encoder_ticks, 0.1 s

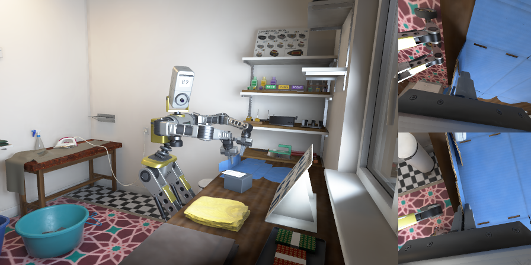R joints 90 10 -101 97 -96 57 4, 402 106 45, 10 38 -92, 99 -10 6, 3. L joints 92 63 -98 97 -66 74 -64, 438 243 75, -7 -43 -90, 100 -7 -4, 0. Torso joints 300. Base. Camera 834 -1524 507, -38 91 -16, 92 39 3
3077,2160,900,3147,956,2695,2094,3,3090,2759,936,3148,1302,2886,1316,0,300,0,0,2048

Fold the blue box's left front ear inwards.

3074,2159,899,3144,957,2694,2090,0,3086,2734,972,3059,1344,2897,1248,40,300,0,0,2048
